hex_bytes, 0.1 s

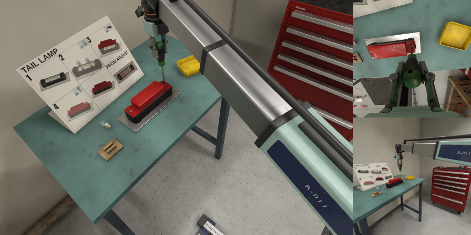R -98 511 729, 0 100 0, 72 0 69, 32. Base. Camera 733, -5 78 62, 100 7 0

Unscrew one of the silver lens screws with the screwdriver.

800801814800800800CF2800800800
